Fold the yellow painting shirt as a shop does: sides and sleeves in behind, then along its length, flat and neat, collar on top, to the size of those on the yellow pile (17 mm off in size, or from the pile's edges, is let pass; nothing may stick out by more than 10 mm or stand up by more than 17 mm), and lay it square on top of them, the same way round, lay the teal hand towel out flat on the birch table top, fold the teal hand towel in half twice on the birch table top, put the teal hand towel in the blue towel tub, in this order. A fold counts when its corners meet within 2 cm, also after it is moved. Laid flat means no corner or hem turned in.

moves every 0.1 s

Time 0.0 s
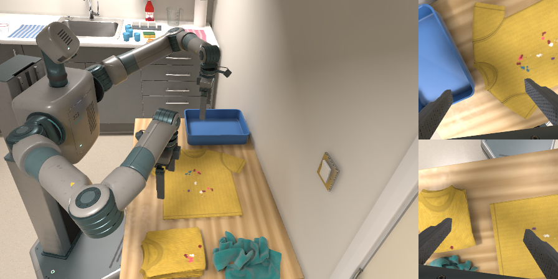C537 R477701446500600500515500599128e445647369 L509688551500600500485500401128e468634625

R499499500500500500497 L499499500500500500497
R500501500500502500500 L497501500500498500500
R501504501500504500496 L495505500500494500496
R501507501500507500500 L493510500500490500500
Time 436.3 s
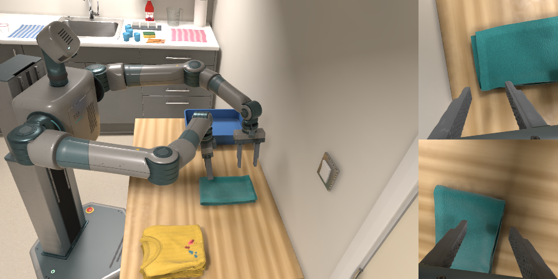C537 R519737501519598492488510599074e475662427 L560729507508599485401506487060e493654576

R499500500500500499500 L499501500499486502503
R499500501 L499502500499481502500
L499502500499480502500
R499500501500500499500 L499502500499479502500
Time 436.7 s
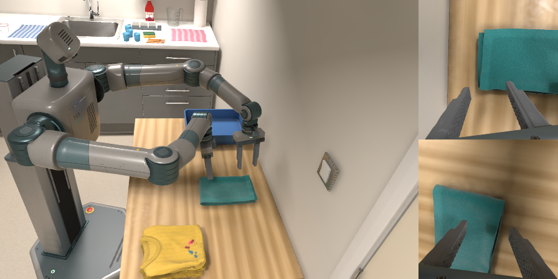C537 R519738501520598492488510599074e475662428 L560730508509599486406504465063e493653576

R499500501500500498500 L499503500499479503500
R499501501 L499504499499480503500
L499504499499480503503
R499501500501500499500 L499504500499480502500
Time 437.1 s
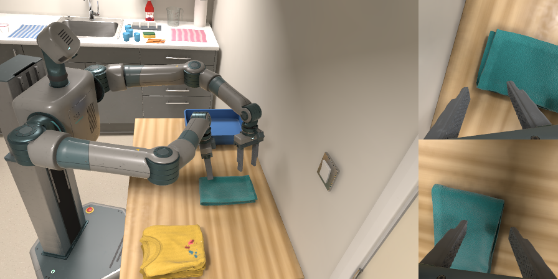C537 R519738502521597492488511599074e475663428 L561732508509599487418500443066e493654575

R499501500 L499504500499480502500e501501494
R499501500501500498500 L499505500499480502500e502501492
R499501500 L499505499499480503500
R499502500 L499505499499480503500
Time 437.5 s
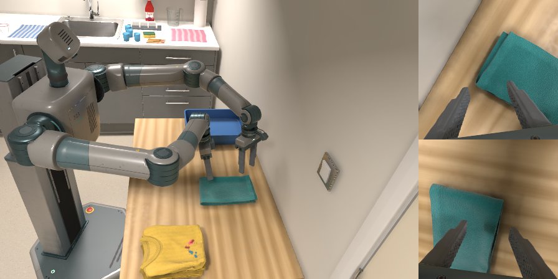C537 R519739502523597493488510599074e475663427 L561734508509599488434497425066e493654574

R500502500500500499500 L499505500499480503503
R500502500 L499505500499480502500
R499502499 L498506500499480502500
R499502499 L498507499499481502500
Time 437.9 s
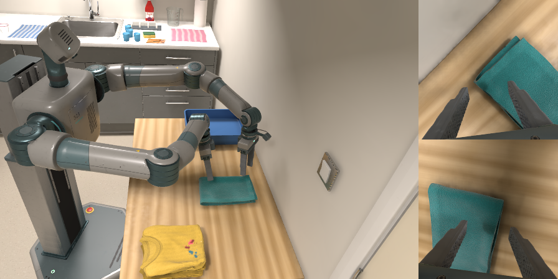C537 R519740502523597493488510599074e475664428 L561736508509599489454494411069e493655573

R499503499 L498507499499481502500
R499503499 L498507499499481502500e501503493
R499503499500500500497 L498508500499481502500
R498503499 L498508500499481502500
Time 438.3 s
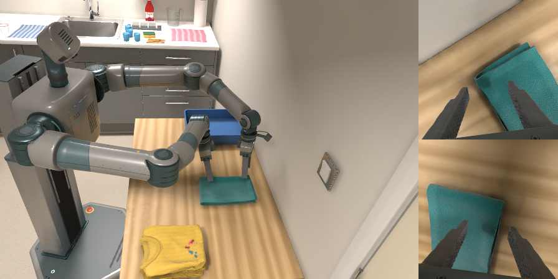C537 R519741502523597493488510599071e475664427 L561739508508599489476492403069e493655572

R498504499 L498509499499481502503
R499505500 L498509499499481502500
R499505500 L498509499499481502500
R499505500 L498509500499481501500
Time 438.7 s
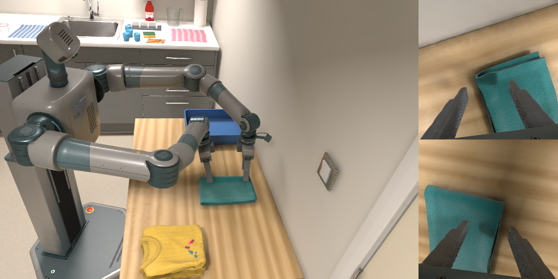C537 R519743502523597493488510599071e475666428 L560743508508599490499490400072e494657571

R499505499 L498509500499482501500
R499505499 L498509500499488501500
R499506499 L499509499
R499508500 L499509499
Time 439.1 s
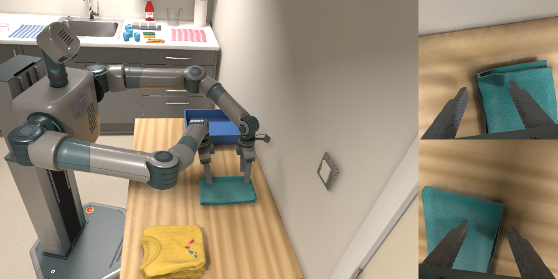C537 R519746502523597493488510599071e475667428 L560746508508599490513489401072e494659571

R499509500 L499510499e501505492
R499510500 L499510500e501505493
R499510499 L499510500e501509494
R499511499 L499510500e501512495
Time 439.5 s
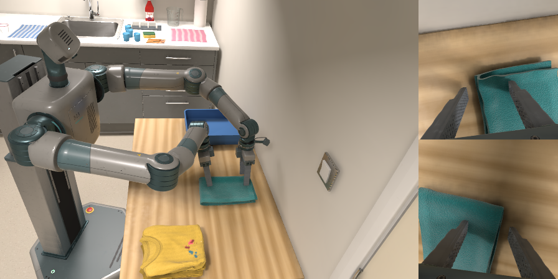C537 R519750502523597493488510599071e475669428 L560750508508599490512489401072e494660570

R499510499 L498510500e501512496
R499507500 L498507499e501508496
L498503500
hold
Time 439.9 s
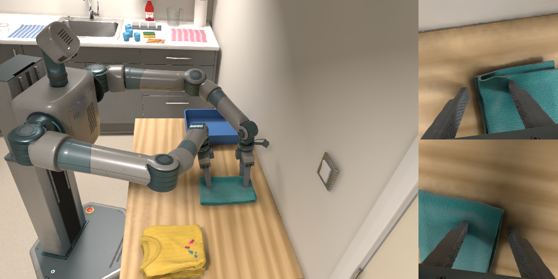C537 R519752502523597493488510599071e475671428 L560752508509599490512489401072e494662570

hold
hold
R499501497499500499492 L499502498500500500492
R500502496498500499484 L499502496499500500484
R500501494 L499502494498500500500
